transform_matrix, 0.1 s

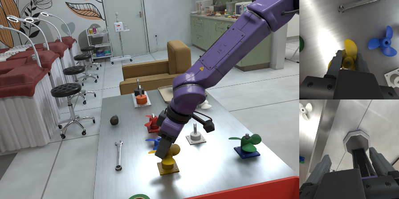R 417 77 1188, 0 0 -100, 0 -100 0, 94. L 415 727 926, 39 16 -91, 39 -92 0, 34. Camera -35 1147 1337, 70 -61 -37, -69 -72 -12
right matrix: 1.000 -0.001 0.001 0.417 -0.001 -1.000 0.002 0.077 0.001 -0.002 -1.000 1.188; gripper: 0.094
left matrix: 0.834 0.391 0.391 0.415 0.355 -0.921 0.162 0.727 0.423 0.003 -0.906 0.926; gripper: 0.034

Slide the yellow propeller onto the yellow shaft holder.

right matrix: 1.000 -0.001 0.001 0.417 -0.001 -1.000 0.002 0.078 0.001 -0.002 -1.000 1.188
left matrix: 0.833 0.391 0.392 0.415 0.355 -0.920 0.163 0.727 0.424 0.004 -0.906 0.919; gripper: 0.029
